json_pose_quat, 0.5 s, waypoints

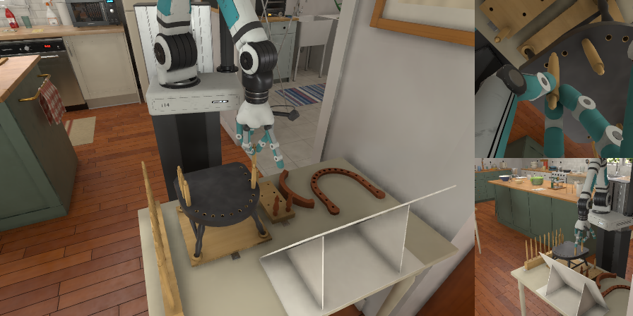R 388 207 256, 0 0 -100, 22 -98 0, 5, tips 0 -11 145, 96 -31 142, 6 8 146, -6 9 146, -94 -31 143. Base. Camera 996 66 662, -81 12 -58, 15 99 0
{"arm": {"position": [0.388, 0.207, 0.256], "rotation": [0.000, 0.994, 0.109, 0.001], "gripper": 0.005, "thumb": [0.000, -0.011, 0.145], "index": [0.096, -0.031, 0.142], "middle": [0.006, 0.008, 0.146], "ring": [-0.006, 0.009, 0.146], "little": [-0.094, -0.031, 0.143]}, "base": [0.000, 0.000, 0.000]}

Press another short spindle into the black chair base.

{"arm": {"position": [0.401, 0.195, 0.251], "rotation": [0.000, 0.994, 0.113, 0.000], "gripper": 0.000, "thumb": [0.000, 0.007, 0.133], "index": [0.096, -0.031, 0.143], "middle": [-0.004, -0.005, 0.136], "ring": [0.005, -0.006, 0.134], "little": [-0.092, -0.029, 0.144]}, "base": [0.001, 0.001, 0.000]}
